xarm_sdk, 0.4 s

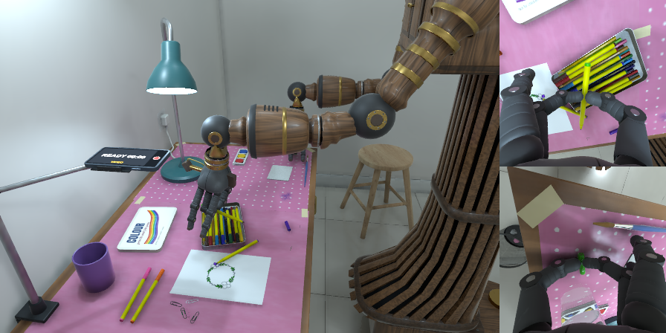R 470 -146 5, 3 29 -96, -23 93 28, 2, tips 0 -12 129, 23 78 145, 0 8 131, -23 80 145. L 637 354 77, 12 -3 -99, -31 -95 -1, 2, tips 0 13 130, 23 -78 145, 0 -7 130, -23 -88 140. Camera 386 1080 625, 18 -86 -48, -98 -19 -4
right.set_servo_cartesian([470.4, -145.8, 5.3, 163.9, 5.2, -167.5])
right.set_gripper_position(14)
right.move_thumb(0.0, -12.2, 129.4)
right.move_index(23.0, 77.9, 145.3)
right.move_middle(0.0, 7.5, 131.3)
right.move_ring(-23.0, 79.6, 144.8)
left.set_servo_cartesian([636.8, 354.0, 76.6, -179.3, -6.8, -18.2])
left.set_gripper_position(14)
left.move_thumb(0.0, 12.9, 129.8)
left.move_index(23.0, -78.2, 145.3)
left.move_middle(0.0, -6.9, 130.5)
left.move_ring(-23.0, -88.3, 140.5)

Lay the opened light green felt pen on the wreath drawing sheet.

right.set_servo_cartesian([469.5, -145.3, 12.2, 163.8, 5.2, -167.5])
right.set_gripper_position(85)
right.move_thumb(0.0, -18.1, 129.4)
right.move_index(23.0, 77.8, 145.4)
right.move_middle(0.0, 13.5, 131.4)
right.move_ring(-23.0, 79.5, 144.9)
left.set_servo_cartesian([615.9, 445.3, 58.5, -173.5, -3.0, -22.0])
left.set_gripper_position(0)
left.move_thumb(0.0, 4.9, 124.8)
left.move_index(23.0, -78.4, 145.3)
left.move_middle(0.0, 4.2, 123.9)
left.move_ring(-23.0, -89.1, 140.2)
